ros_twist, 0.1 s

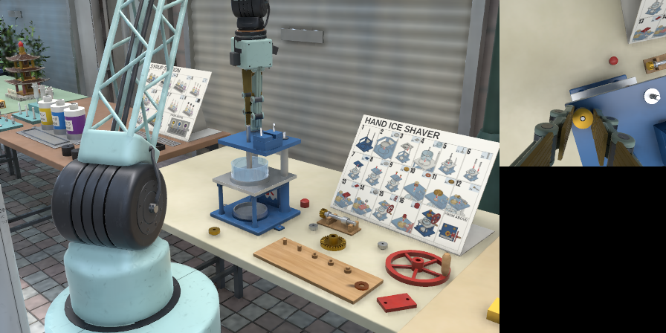R 365 -698 270, 0 0 -100, -91 41 0, 30. Base. Camera -679 415 686, 65 -68 -35, -73 -68 -3

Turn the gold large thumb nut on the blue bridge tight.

twist: {linear: {x: -0.001, y: -0.003, z: -0.001}, angular: {x: 0.00, y: 0.00, z: -1.57}}
gripper: {position: 0.021}
cmd_vel: {linear: {x: 0.000, y: 0.000}, angular: {z: 0.00}}
